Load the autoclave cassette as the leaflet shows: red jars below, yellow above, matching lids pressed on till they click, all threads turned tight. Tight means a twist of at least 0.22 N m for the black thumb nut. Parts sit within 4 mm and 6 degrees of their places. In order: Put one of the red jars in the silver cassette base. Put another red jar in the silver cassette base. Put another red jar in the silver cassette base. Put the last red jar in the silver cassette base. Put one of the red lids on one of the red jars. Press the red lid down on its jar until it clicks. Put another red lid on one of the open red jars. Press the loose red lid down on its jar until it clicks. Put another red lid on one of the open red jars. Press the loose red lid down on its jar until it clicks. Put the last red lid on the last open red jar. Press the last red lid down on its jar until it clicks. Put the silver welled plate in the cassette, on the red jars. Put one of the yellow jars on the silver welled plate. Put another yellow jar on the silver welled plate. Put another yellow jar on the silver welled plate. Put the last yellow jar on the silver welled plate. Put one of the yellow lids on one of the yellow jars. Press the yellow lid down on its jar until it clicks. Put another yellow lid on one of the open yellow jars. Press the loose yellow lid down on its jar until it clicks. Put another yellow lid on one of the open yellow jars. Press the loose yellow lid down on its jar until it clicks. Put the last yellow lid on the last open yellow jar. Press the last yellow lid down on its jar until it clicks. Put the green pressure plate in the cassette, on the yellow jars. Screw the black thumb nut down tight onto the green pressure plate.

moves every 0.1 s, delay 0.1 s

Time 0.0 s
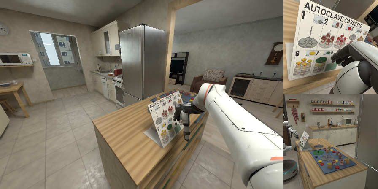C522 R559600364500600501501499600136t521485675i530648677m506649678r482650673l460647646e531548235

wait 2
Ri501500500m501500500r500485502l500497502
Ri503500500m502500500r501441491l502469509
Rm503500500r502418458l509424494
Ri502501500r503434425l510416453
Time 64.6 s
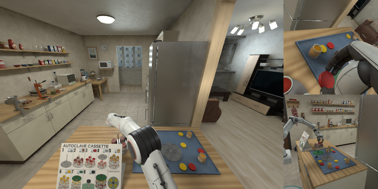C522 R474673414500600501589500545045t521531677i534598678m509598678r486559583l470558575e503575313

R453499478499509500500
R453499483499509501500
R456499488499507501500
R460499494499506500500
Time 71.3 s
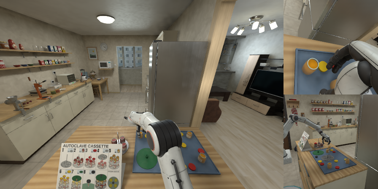C522 R505675432499600498557502582058t521526677i533606678m509606678r486557594l470556584e521568314

R546512528502485500500
R546513528502485500500
R545515525501486500500
R540519521501488500500
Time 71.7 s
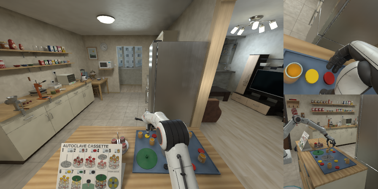C522 R524681444499600499537501593058t521526677i533606678m509606678r486557594l470556584e530572320

R526520513502493500500
R512519506502497500500
R502511501
R500504500
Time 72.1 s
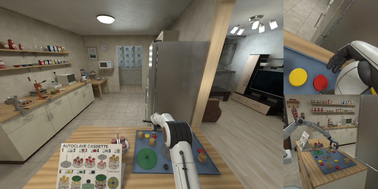C522 R535689450500600499525501597058t521526677i533606678m509606678r486557594l470556584e536577326

hold
hold
hold
hold
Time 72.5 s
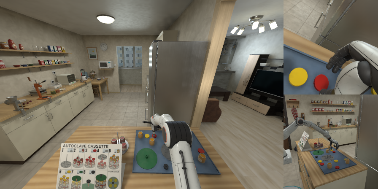C522 R536690451500600500525500597058t521526677i533606678m509606678r486557594l470556584e536578326

hold
R500500499
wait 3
R500504499
R501510499
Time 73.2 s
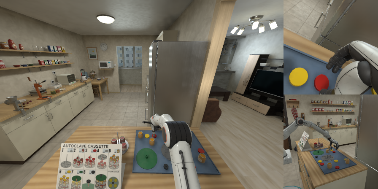C522 R535691451500600500525500597058t521526677i533606678m509606678r486557594l470556584e536578326

R501515499
R501517499
R501516499
R501511499t500504500i500497500m500497500
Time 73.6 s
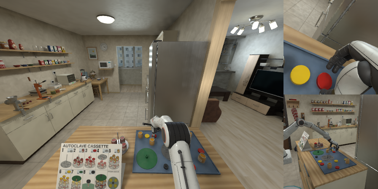C522 R536697451500600500525500597058t521526677i533606678m509606678r486557594l470556584e536581328

R501506499t500507500i500495500m500495500
R501503499i500495500m500495500
Rt500505500i500495500m500495500
R500501498t500500499i500495500m500495500
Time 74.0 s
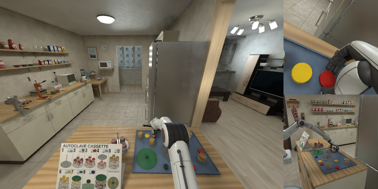C522 R536700451500600500526500597049t521532677i533602678m509602678r486557594l470556584e536582329

Rt500502500i500499500m500499500
Rt501506499i500499499m500499499r500500498l501500498
R500500498500500500500t501508499r500500496l501500496
R500493499i500497500m500497499r500500496
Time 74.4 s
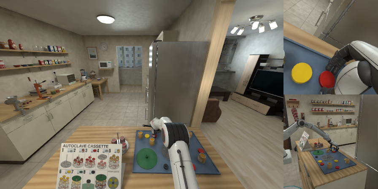C522 R536700451500600500526500597048t521531677i533601678m509600678r486557593l470556584e536582329

R499482499i500497500r500500496l501501496
R493467497501498500500r500500496l500501497
R484458494500496500500t500506499r500501496l500501497
R472459492500492500500
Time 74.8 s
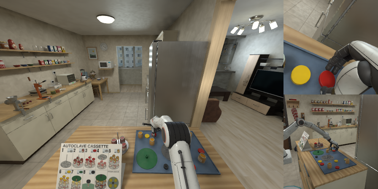C522 R534693450500600501524499597046t522533677i534601678m509600678r486557587l470557578e536578326

R462465489499490500500r499501497l500501498
R456471487499489500500
R453474487499488501500r500502498
R453476486500487501500
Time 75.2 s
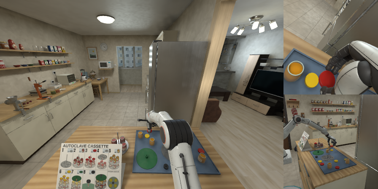C522 R519678446500600501511499599046t522533677i534601678m509600678r486558584l469558576e532571319

R453475486500487501500
R452475486499488501500
R453475487499488501500
R453476486499487501500
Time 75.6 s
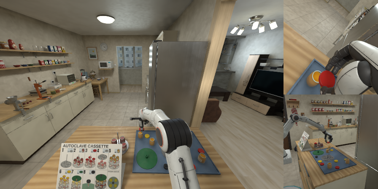C522 R499667441500600501493499600046t522533677i534601678m509600678r486559583l469558575e527566314

R453475486500487501500
R453475487500488501500
R453476487499488501500
R454476487499488501500
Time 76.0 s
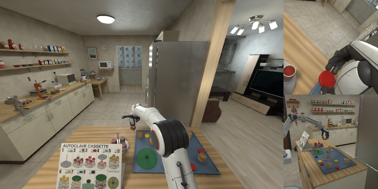C522 R478657435500600501474499597046t522533677i534601678m509600678r486559583l469558575e522564310

R454477486500487501500
R452479486500487501500
R452484486500487501500
R451495486500487501500
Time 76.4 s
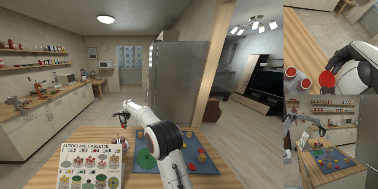C522 R457648430500600500456500590046t522533677i534601678m509600678r486559583l469558575e517565309

R453508486500488501500
R464526489499491501500
R476541493499493501500
R489549496500496502500
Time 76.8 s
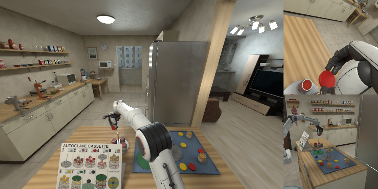C522 R437651425501600500441500581046t522533677i534601678m509600678r486559583l469558575e510570312

R497548498
R502537499
R502525499
R502511499
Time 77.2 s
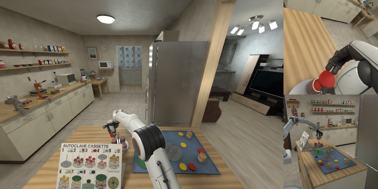C522 R434671424500600500438500578046t522533677i534601678m509600678r486559583l469558575e507575315

hold
hold
hold
hold
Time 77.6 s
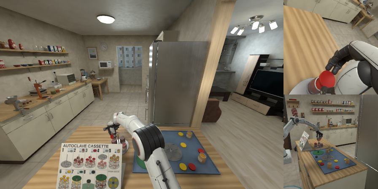C522 R434674424499600500438500579046t522533677i534601678m509600678r486559583l469558575e507576316

hold
R502499499
hold
R502498499
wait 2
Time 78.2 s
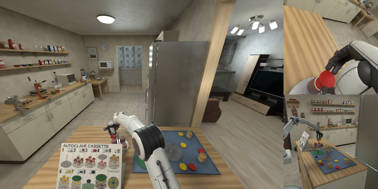C522 R434674424499600500438499579046t522533677i534601678m509600678r486559583l469558575e507576316

hold
R501503499
R501507499
R501512499
R501515499
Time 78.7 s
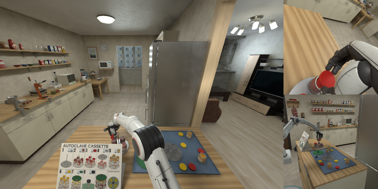C522 R434676424499600500438500579046t522533677i534601678m509600678r486559583l469558575e507576316

R501516499
R501514499
R501510499
R501507499t500504499m500498499
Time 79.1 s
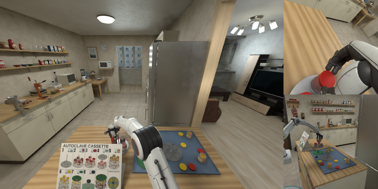C522 R434683424499600500438500579046t522533677i534601678m509600678r486559583l469558575e506579318

R501504499t500501500i500499500m500499500
R501502499t500499500i500501500m500501500
Rt500499500i500502500m500502500
Rt500499500i500502500m500502500
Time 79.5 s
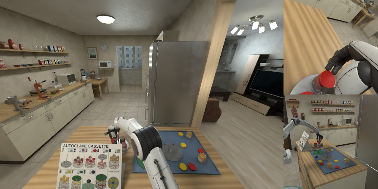C522 R434685424499600500438500579048t521531677i534601678m509601678r486559583l469558575e505579319

Rt500498500i500503500m500503500
R501498499t500497500i500503500m500503500
Rr500499503l500499502
R501497499l500500504
R501492499l500500504
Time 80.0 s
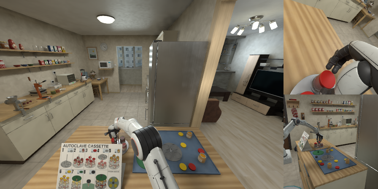C522 R434685424499600500438499579055t521529677i534605678m509605678r486559584l469558576e505579319

R501487499r500500503l500500504
R501489499
R501495499t500503500i500496500m500497500r500499507l501498504
R499498500t500509500i500491500m500492500
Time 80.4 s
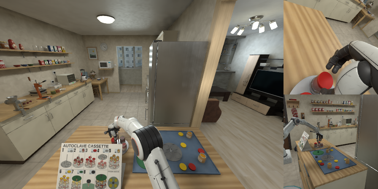C522 R434682424499600500438499579056t521528677i534605678m509605678r486558588l469557581e506578318

R498499501t500512500i500487500m500488500l501499502
Rt500511500i500487500m500488500
R500499500t500510500i500487500m500488500
R501499499t500509500i500494500m500495500
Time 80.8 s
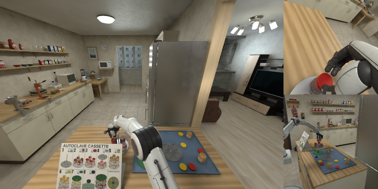C522 R433682424499600500438500579031t521540677i534592678m509593678r486557594l470556584e506579318

R501500499t500503500i500496500m500495500
R501503499m500499500
R501506499t500503499i499497499m500497499r499500499l500500499
R501510498t500506499i499497499m500497499r499500496l501500496
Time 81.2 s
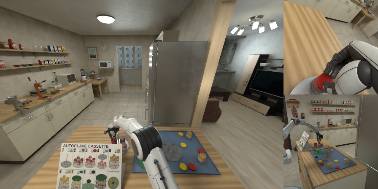C522 R433682425499600500438499579017t521546677i534584678m509585678r486557594l470556584e505579318

R502513498500500499500r500500496
R502515498r500500496l501501496
R501516498r500500496l501501496
Rm500499500r500501496
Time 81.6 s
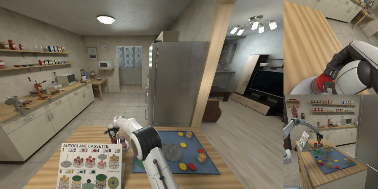C522 R433683425499600500438499579014t521547677i533582678m509583677r486557589l470556580e505580320

R502517498r500501496l500501497
hold
Rr499502498l500501498
R502515498
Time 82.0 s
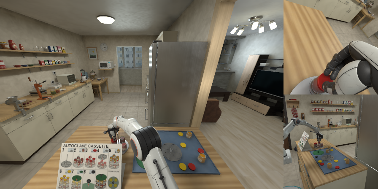C522 R432683425499600500438500579013t521547677i533582678m509582677r486558584l469558576e504580320

R502508498t500504499i500501500m500501500r500500502l501499502
R502498498t500501499i500503500m500504500r500501505l500500504
R502478499t500498500i500505500m500506501r500499505l501498507
R501457499l500499504
R501443499t500492500i500508500m500507500r500500503l500500502
